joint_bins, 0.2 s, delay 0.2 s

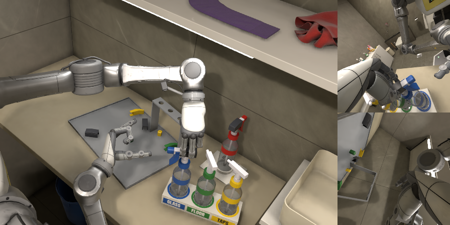R joints 22 19 -62 116 -65 -52 6, 550 21 203, 97 -23 2, 21 91 36, 74, tips 9 -10 133, 16 113 134, 7 47 80, -11 43 71. L joints 82 16 -53 50 -70 89 97, 612 -130 238, 5 -11 -99, 65 76 -5, 16, tips 15 -30 134, 29 -62 135, 7 -63 135, -11 -47 60. Torso joints 715. Base. Camera 29 -606 976, 55 55 -63, 76 -65 10

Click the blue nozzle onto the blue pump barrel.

128 128 128 128 128 128 128 181 128 128 128 128 128 128 128 128 128 128 128 128 126 132 127 138 123 118 145 2 128 128 128 128 128 128 128 128 128 128 128 128 128 128 128 128
